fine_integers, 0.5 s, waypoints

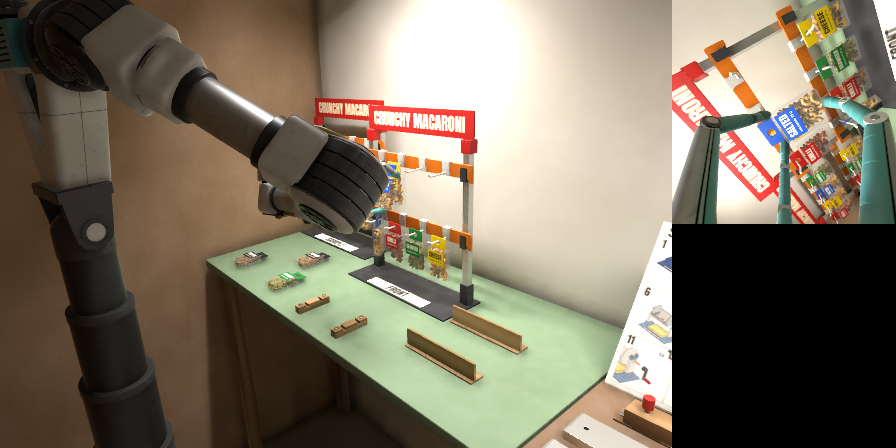R 590 -242 301, 94 -16 -30, 0 89 -46, 75, tips 0 -29 199, 62 35 200, -26 17 200. Base. Camera -272 -926 572, 67 67 -32, 69 -72 -6
59049,-24204,30085,-3185,18757,-4619,7464,0,-2937,19949,6192,3458,19980,-2590,1680,19991,0,0,0

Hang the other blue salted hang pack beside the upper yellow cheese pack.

59530,-27605,30450,-3109,18691,-4525,5968,0,-2223,19831,5290,2905,20083,-1926,1176,19853,2,-13,3
